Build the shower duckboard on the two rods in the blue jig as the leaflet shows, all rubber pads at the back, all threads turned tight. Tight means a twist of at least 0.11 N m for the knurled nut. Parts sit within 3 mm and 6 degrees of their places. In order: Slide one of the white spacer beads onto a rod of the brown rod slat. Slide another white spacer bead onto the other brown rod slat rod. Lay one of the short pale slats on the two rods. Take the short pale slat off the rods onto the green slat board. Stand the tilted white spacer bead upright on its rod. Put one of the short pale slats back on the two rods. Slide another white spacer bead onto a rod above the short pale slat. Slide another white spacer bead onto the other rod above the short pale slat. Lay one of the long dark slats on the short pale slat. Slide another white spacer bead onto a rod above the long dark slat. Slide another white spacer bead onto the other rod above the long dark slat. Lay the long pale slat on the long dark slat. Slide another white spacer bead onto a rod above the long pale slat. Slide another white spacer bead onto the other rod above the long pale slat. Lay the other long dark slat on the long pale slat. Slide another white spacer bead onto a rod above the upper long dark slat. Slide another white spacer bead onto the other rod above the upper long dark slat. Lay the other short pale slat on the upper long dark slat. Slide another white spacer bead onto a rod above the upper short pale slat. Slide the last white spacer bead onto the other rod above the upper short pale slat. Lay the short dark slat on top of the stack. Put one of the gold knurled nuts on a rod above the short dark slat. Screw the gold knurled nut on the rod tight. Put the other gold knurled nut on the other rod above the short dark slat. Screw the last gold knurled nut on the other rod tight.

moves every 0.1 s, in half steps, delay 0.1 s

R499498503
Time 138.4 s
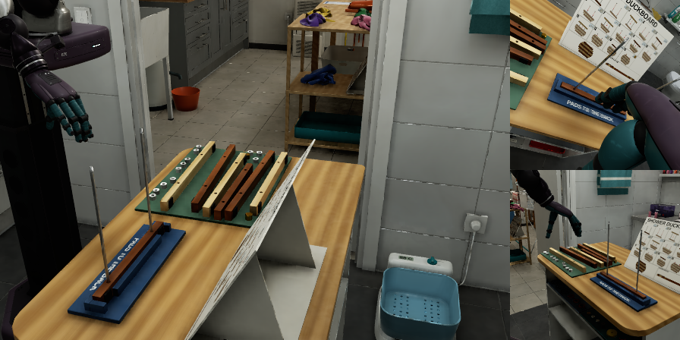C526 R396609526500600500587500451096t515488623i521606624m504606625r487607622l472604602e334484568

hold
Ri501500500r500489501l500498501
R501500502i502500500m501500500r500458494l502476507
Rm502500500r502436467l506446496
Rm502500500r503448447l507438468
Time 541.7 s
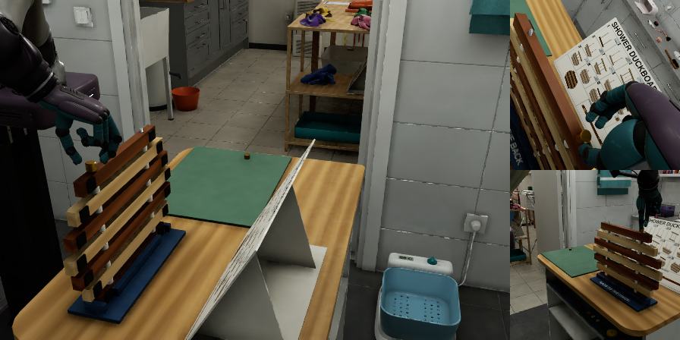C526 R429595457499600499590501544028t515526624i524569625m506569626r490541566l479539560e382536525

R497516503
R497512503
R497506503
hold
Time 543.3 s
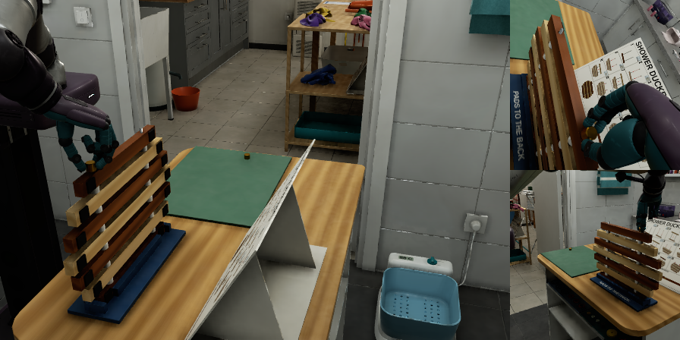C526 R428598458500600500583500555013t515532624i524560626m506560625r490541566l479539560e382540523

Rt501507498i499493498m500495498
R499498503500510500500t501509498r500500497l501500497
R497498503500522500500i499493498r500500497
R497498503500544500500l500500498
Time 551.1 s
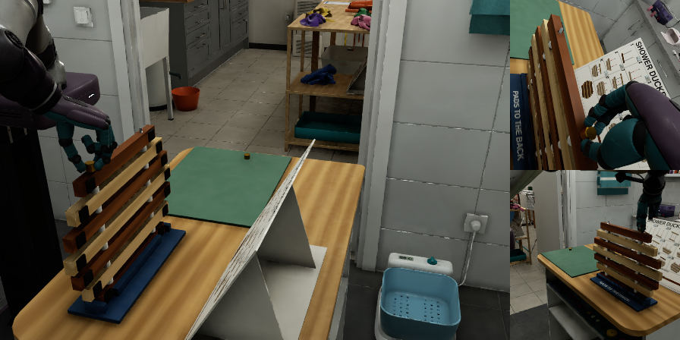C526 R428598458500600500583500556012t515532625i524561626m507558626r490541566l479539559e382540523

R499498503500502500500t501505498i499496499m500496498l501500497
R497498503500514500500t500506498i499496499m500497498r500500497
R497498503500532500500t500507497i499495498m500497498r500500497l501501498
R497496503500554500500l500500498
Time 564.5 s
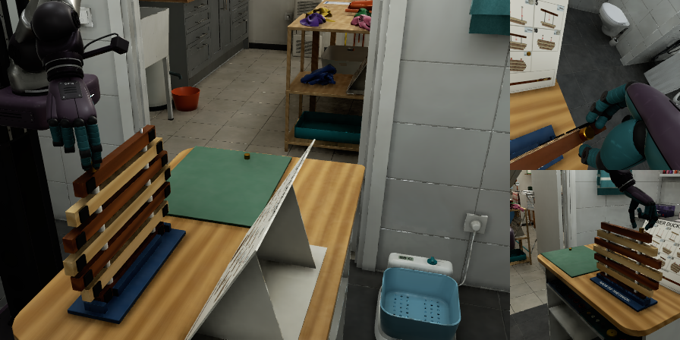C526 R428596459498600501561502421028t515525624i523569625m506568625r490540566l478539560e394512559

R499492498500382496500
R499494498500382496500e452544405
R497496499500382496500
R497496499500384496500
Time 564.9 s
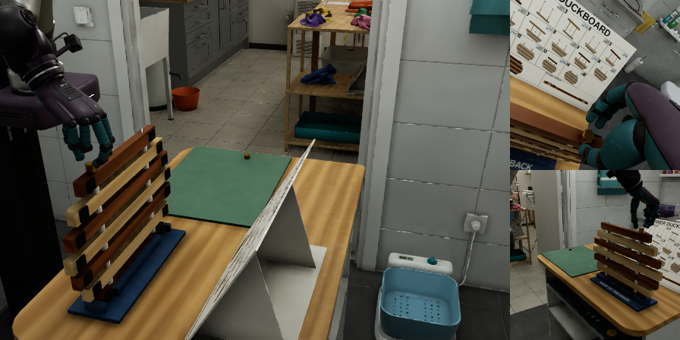C526 R429595458499600500596501473028t515525624i523569625m506568625r490540566l478539560e384518542

R496498500501384497500
R494500500502394499500
R494506500502418499500
R494512502502448499500
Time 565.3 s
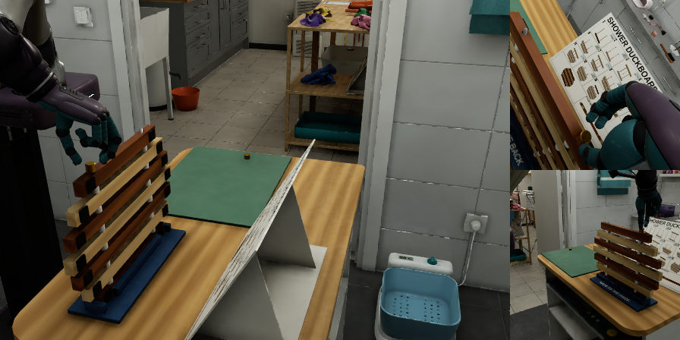C526 R429595458499600499591501541028t515525624i523569625m506568625r490540566l478539560e383535526

R496516506502474499500
R498514507
R500508504
hold
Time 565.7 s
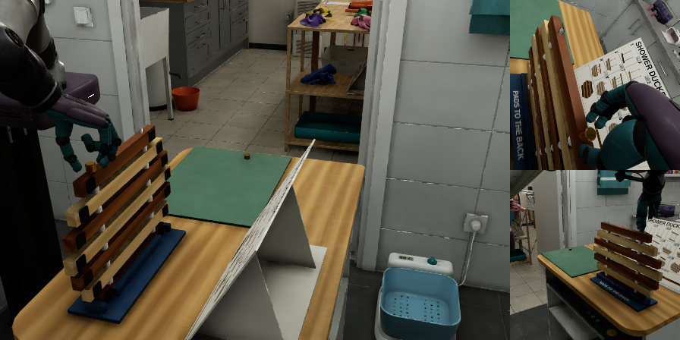C526 R428598458500600500583500556028t515525624i523569625m506568625r490540566l478539560e383540524

R499500503
hold
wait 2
R498500501t500505500i500496500m500496500
hold
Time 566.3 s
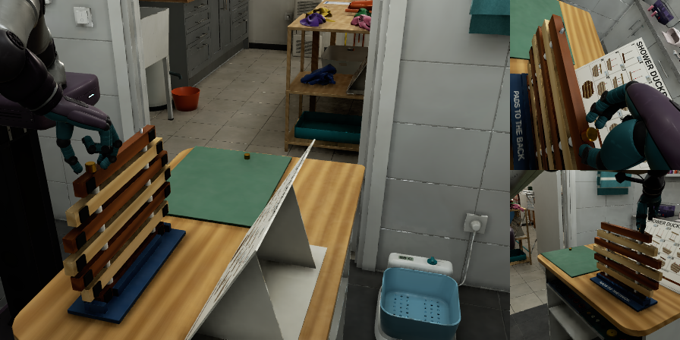C526 R429598458500600500583500556028t515525624i523568625m506568625r490540566l478539560e383540523

Rm500496500
Rt500504500i500496500m500496500
Rt500503500i500496500m500496500
Rt500503500i500496500m500496500
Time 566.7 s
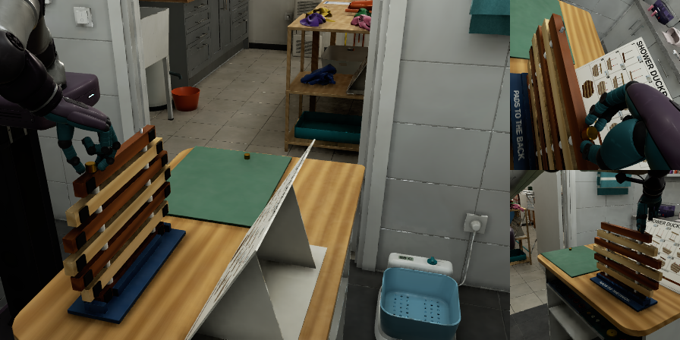C526 R429599458500600500583500556016t515531624i524563625m506562625r490540566l478539560e383540523

Rt500504500i500496500m500495500
Rt500499500i500496500m500496500
Ri500501500m500495500
Rt500508498i499497499m500497499r500500499l500500499
Rt501519495i499494498m499495497r500500497l501500497
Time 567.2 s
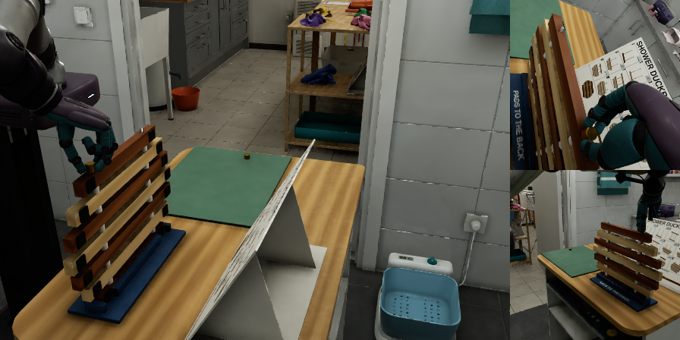C526 R429599458500600500583500556012t515531624i523560625m507558626r490540566l478539559e383540523

R497498503t502522493i499491497m499493496
Rt502516495i499493498m499494497r500500497
Ri498491498m500493497r500500497l501500498
Ri498491497l501500498
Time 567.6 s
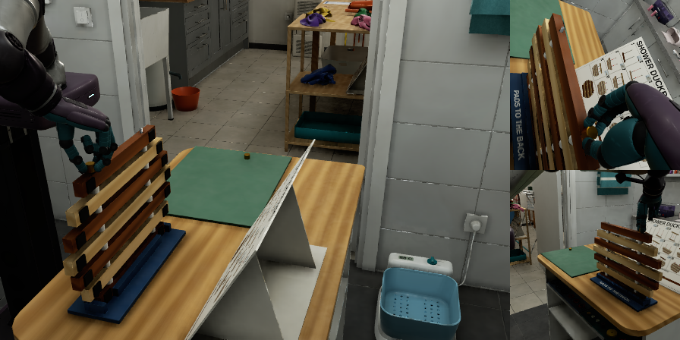C526 R428599458500600500583500556009t514534624i523560626m506558625r490540562l479539556e383540523

Rr500500497l500500498
Rt503516495i499492497r500500497l500500498
hold
R500498504500502500500r500501497l500501498
R500498504500516500500
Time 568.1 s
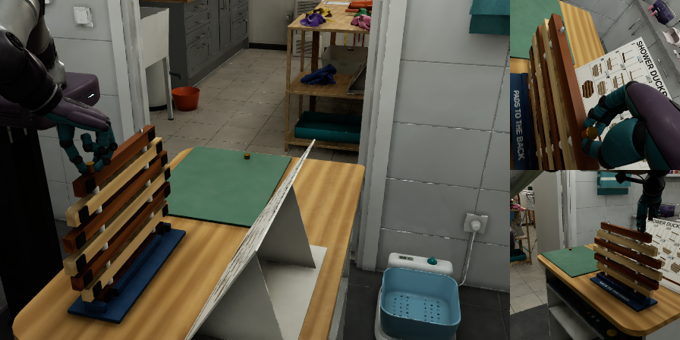C526 R428599458500600500583500555009t515534624i524559625m506558625r490540558l479539553e383540523

R500498506500534500500
R498498507500556500500t503519493i498491497m500492496r499501499l500501499e500432547
R498498507500570500500t504521492i498490496
R498498507500578500500t505523491i498490496m499490495r500501499l500501499
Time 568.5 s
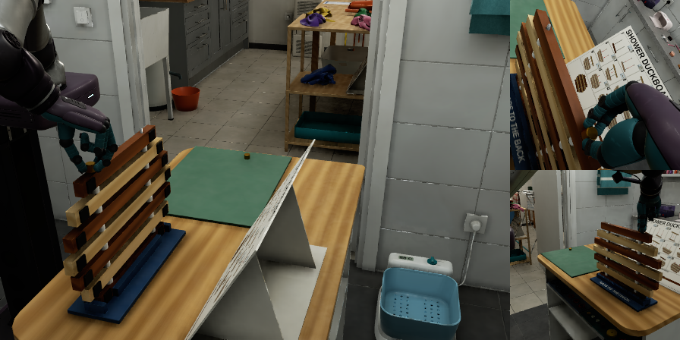C526 R429599458500600500596500529009t514534624i523558625m507558625r490541557l478541552e383530530

R498498507499576498500r500502499l500501499
R498496505497554499500
R498496505498528501500
R500498504
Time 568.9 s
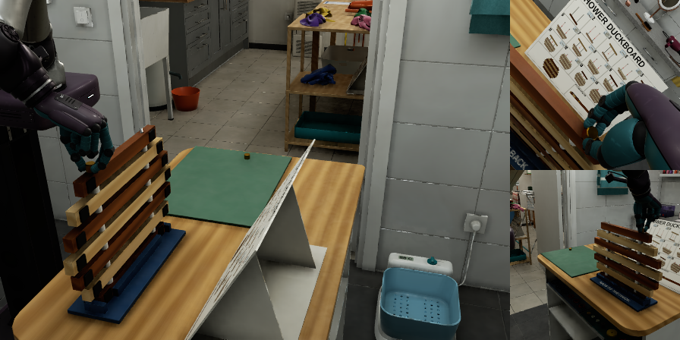C526 R428599458500600500600500495008t514535624i523559625m506557625r490543556l478542551e383521538

R500498504500502500500
hold
hold
hold
hold
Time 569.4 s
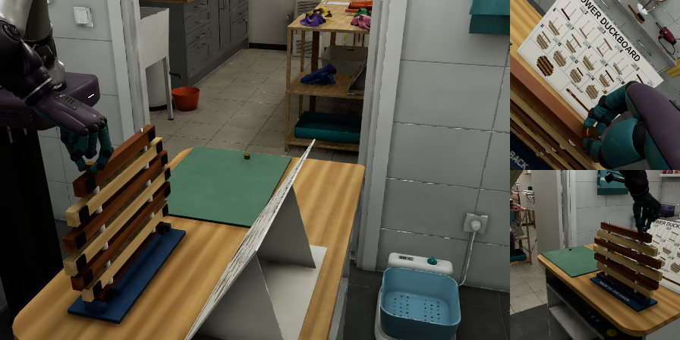C526 R428599458500600500600500493008t514535624i523559625m506557625r490543556l478542551e383521539

R500496506500516500500
R501496508500534500500
R501496508500550500500
R501498508500554500500
